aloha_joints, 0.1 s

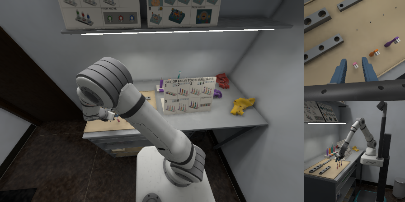R joints -61 38 109 -50 44 -53, 412 390 117, 47 -24 -85, -44 -90 1, 32. Torso joints 583. Base. Camera 0 145 759, 63 -4 -77, -7 -100 0
[-1.061, 0.655, 1.910, -0.865, 0.761, -0.927, 0.29, 0.583, 0.000, 0.000, 0.000]

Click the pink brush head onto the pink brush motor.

[-1.063, 0.669, 1.910, -0.875, 0.747, -0.911, 0.29, 0.583, 0.000, 0.000, 0.000]
